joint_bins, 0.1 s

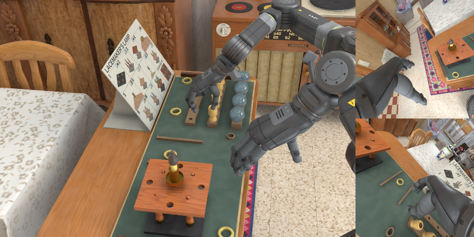R joints 95 69 -96 121 60 -66 59, 458 -281 183, 1 0 -100, 100 0 1, 45, tips 15 17 124, 24 77 126, 6 76 125, -10 40 66, -22 39 59. L joints 116 59 -67 117 90 -104 57, 379 245 432, 0 0 -100, -100 0 0, 96, tips 15 12 123, 21 -106 124, 4 -106 125, -13 -107 122, -28 -104 102. Torso joints 365. Base. Camera 545 818 994, 0 -79 -61, -100 4 -6

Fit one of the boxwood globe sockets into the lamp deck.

125 141 126 128 130 137 119 117 128 128 128 128 128 128 128 128 128 128 128 128 128 128 128 128 128 128 128 128 128 128 255 128 128 128 128 128 128 128 128 128 128 128 128 128 128 128 128 128 128 128
